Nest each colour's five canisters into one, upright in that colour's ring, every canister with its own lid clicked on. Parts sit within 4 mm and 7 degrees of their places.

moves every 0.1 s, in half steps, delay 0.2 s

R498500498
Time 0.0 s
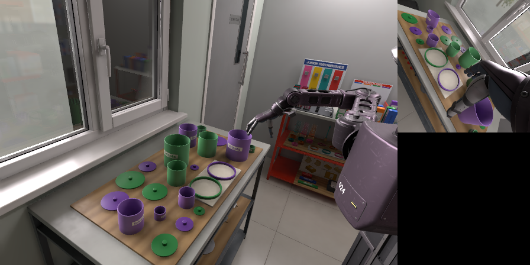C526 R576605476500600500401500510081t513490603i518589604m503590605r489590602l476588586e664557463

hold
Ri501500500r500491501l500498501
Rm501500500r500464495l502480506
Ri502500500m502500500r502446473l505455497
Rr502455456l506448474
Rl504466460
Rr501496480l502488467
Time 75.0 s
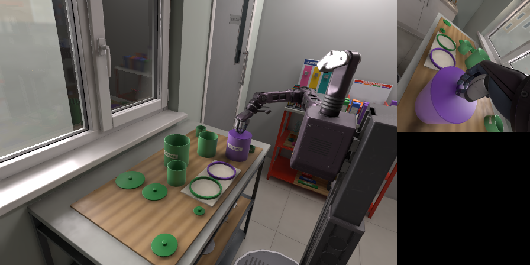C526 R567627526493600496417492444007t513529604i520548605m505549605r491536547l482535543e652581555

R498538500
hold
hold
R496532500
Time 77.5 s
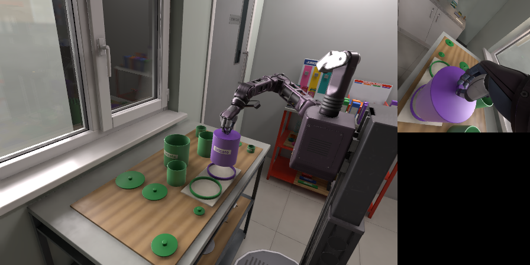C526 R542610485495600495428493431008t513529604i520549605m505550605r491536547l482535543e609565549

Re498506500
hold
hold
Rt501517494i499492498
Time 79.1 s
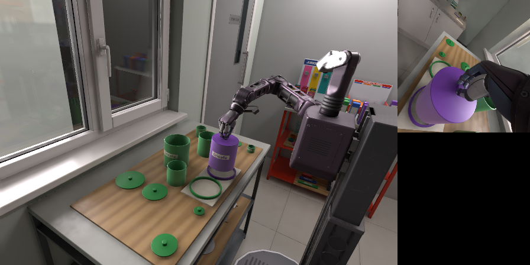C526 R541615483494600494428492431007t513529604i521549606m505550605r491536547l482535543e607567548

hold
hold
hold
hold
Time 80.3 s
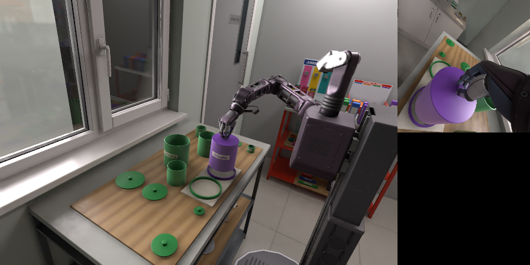C526 R541615483494600494428492431008t513529604i520549606m505550605r491536547l482535543e607567548

hold
hold
hold
hold
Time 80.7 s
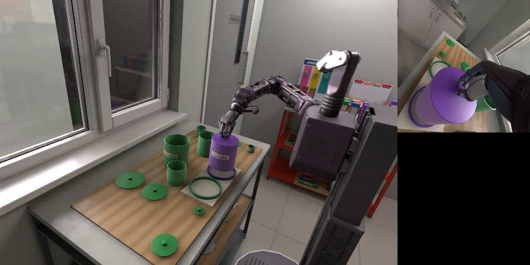C526 R541615483494600494428492431008t513529604i520549606m505550605r491536547l482535543e607567548

hold
hold
hold
hold
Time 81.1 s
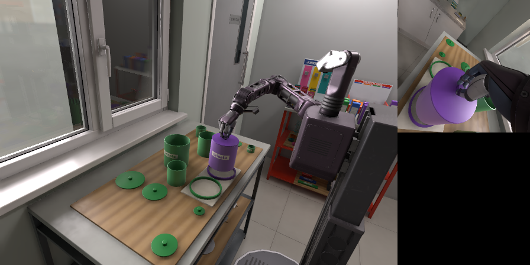C526 R541615483494600494428492431008t513529604i520549606m505550605r491536547l482535543e607567548

hold
R502504496
R504510496
R506516494
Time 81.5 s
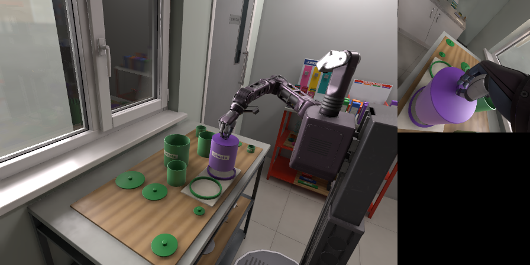C526 R541615483494600494428492431008t513529604i520549606m505550605r491536547l482535543e607567548

R504514494
R504514494
R504514494
R504514496
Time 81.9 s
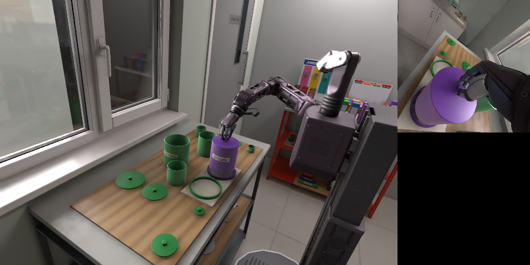C526 R542618483494600494428492431008t513529604i520549606m505550605r491536547l482535543e607568549

R502514496
R502514498
R500512498
R500510498
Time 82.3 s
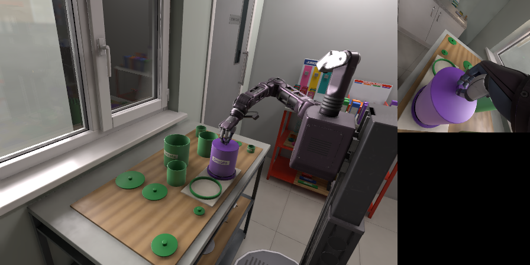C526 R542621482494600494428492431008t513529604i520549606m505550605r491536547l482535543e607570549

R500508498
R500506498
R500504500
hold
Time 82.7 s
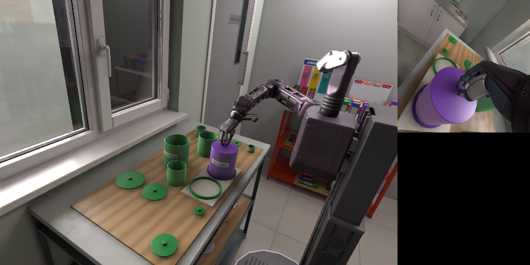C526 R542624483494600494428492431008t513529604i520549606m505550605r491536547l482535543e606572549

R502500498e500494498
hold
hold
hold
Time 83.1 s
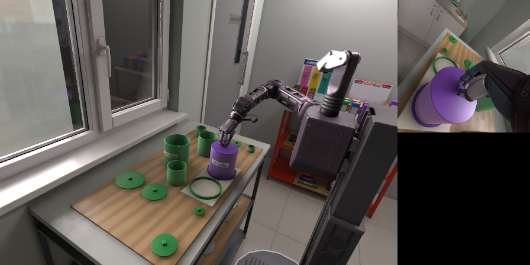C526 R542625483494600494428492431007t513529604i520549606m505550605r491536547l482535543e607572549

R502502496t501509497i499496498m500496498
Rt500499500i500499500m500499500
Rt500498500i500502500m500502500
Rt500496500i500504500m500504500
Rt500496500i500505500m500505500
hold
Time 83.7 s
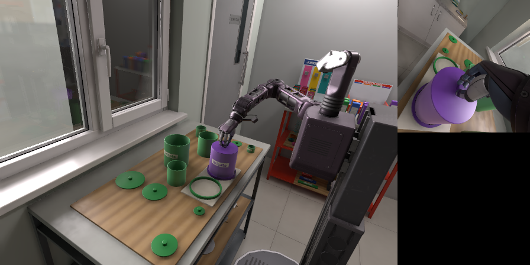C526 R542625483494600494428492431011t512527604i520550606m505551606r491536547l482535543e606572549

Rt501496500m500501500
hold
R500494498t501496501
R500482498
R498464494t500497501i500503500m500502500r500500503l500499503
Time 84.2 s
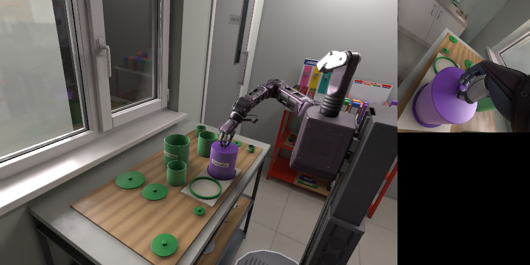C526 R542625483494600494428492431017t512525604i520554606m505555606r491536547l482535543e606572549

R494450484t500499500i500503499r500499503
R485454462502498498500i500502499r500498506l500498505
R473472435502496500500t500501500r500500504l500499502
R462498413500494500500r500500503e423482452
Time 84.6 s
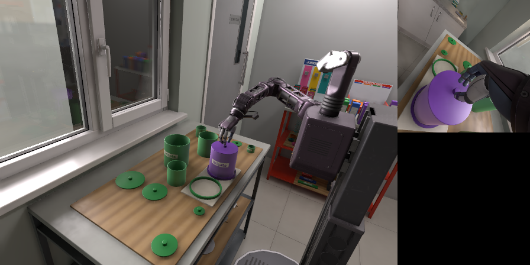C526 R542619482494600494428492431022t513521605i520556606m505556606r491535549l482534545e606569548

R458514401500492500500r500500502l501500501e415492442
R458528399500492500500r500500502e413504434
R458536397500492500500e415516430
R458540399500492502500r500500501l500500501e420522426
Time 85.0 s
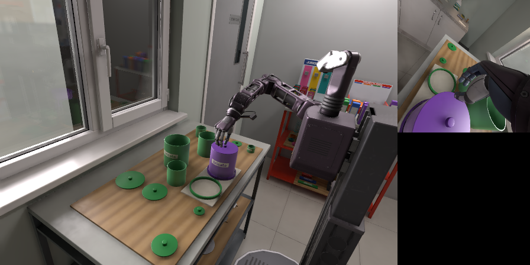C526 R535617467495600495431493428022t513522605i520557605m505557606r491534553l482533547e592565539

R460544401500490502500l500500501e428530425
R460546403500492502500r500499501l500500501e434538421
R460550403498492500500l500500502e440540417
R460554405498492500500e446556415
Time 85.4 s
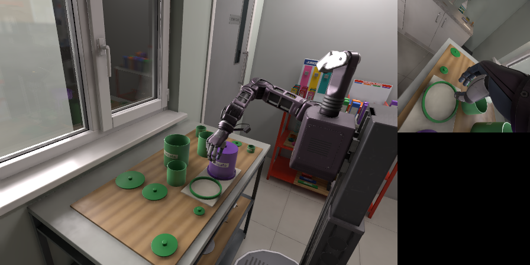C526 R527625447495600495435493424022t513522605i520557605m505557606r491534555l482533548e576569524

R460558407500492502500e456584421
R464562415500494502500e468608425
R471566427e483616430
R479562448500498502500e497604446
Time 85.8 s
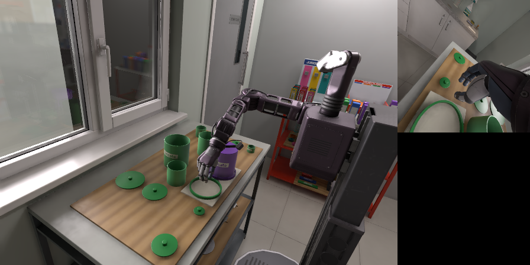C526 R519635428496600494440493421022t513522605i520557605m505557606r491534556l482533550e566580507

R487550470e503580462
R496530490e508550486
R500514498
hold
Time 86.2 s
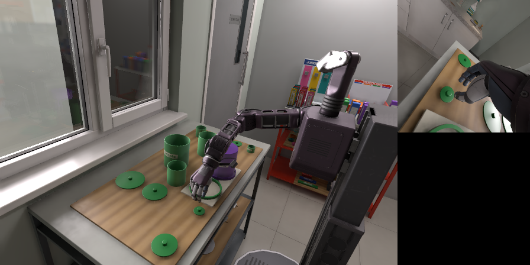C526 R515647417496600494441493419022t513522605i520557605m505557606r491534556l482533550e564600496

R500500500500500500500
hold
hold
hold
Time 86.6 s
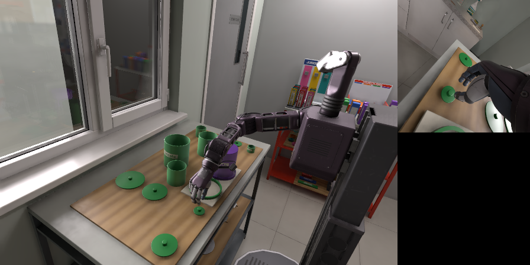C526 R514649417496600494441492419022t513522605i520557605m505557606r491534556l482533550e564603495

hold
hold
R500500502
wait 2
R502500498
hold
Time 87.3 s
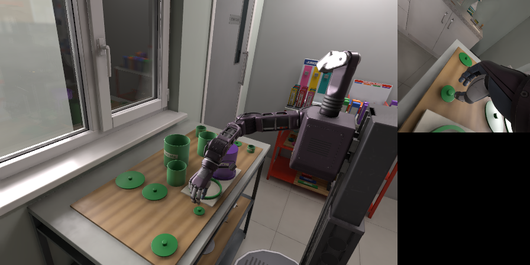C526 R514649417496600494441492419022t513522605i520557605m505557606r491534556l482533550e564603495

R502502498
R504514498
R504528496e508528496
R504536496e512542492
R504538496
R504534498
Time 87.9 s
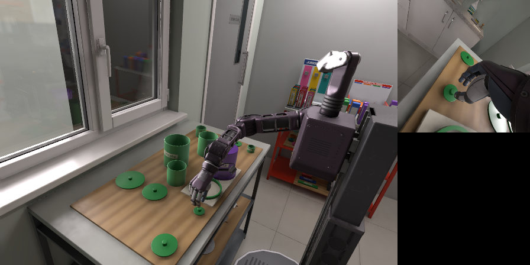C526 R515652416496600494441493419022t513522605i520557605m505557606r491534556l482533550e565605495

R502526500t500506500i500495500m500494500
R500516500
Rt500506500i500495500m500494500
R502502498t500506500i500495500m500494500
